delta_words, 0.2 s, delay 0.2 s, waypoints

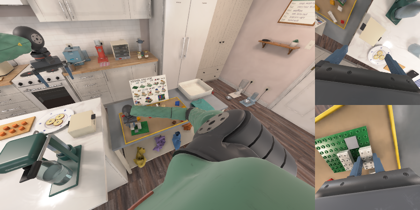R -230 805 569, 0 100 0, -97 0 -24, 30. L -560 316 535, 0 100 0, -71 0 -70, 110. Camera 849, 0 69 73, 100 -1 0

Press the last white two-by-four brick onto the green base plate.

R right 2 down 6 tipaway 0 close 30 L right 0 tipaway 0
